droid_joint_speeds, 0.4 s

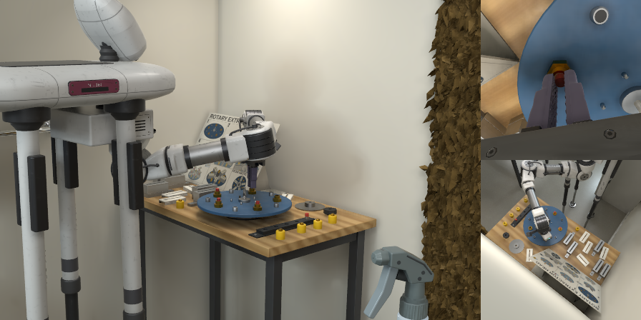R joints 51 101 -86 102 -78 92 -105, 741 8 79, 0 0 -100, -40 -92 0, 10. Torso joints 591. Base. Camera -824 -1472 595, 70 69 -20, 70 -71 1

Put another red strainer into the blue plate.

[0.00, 0.00, 0.00, 0.00, 0.00, 0.00, 0.00, 0.76, 0.000, 0.000, 0.000, 0.000]
